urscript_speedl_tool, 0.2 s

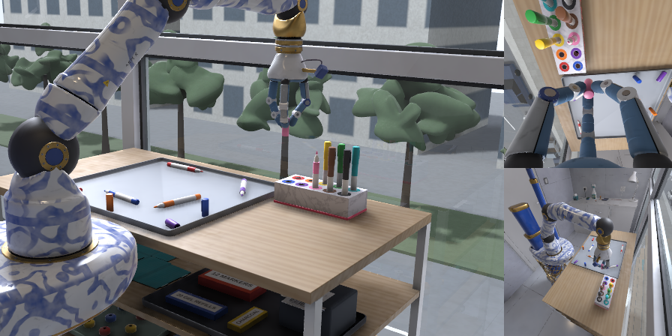R 81 239 1333, 0 100 0, -95 0 -31, 10, tips 0 -12 146, 12 7 146, -12 7 146. Base. Camera 1222, 1 25 97, 100 -2 0

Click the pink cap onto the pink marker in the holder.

speedl(in_tool([0.111, -0.190, 0.032, 0.01, 0.03, 0.32]), a=5)
rq_move(255)
set_thumb([0.000, 0.000, 0.000])
set_index([0.000, 0.000, 0.000])
set_middle([0.000, 0.000, 0.000])
set_base([0.000, 0.000, 0.00])
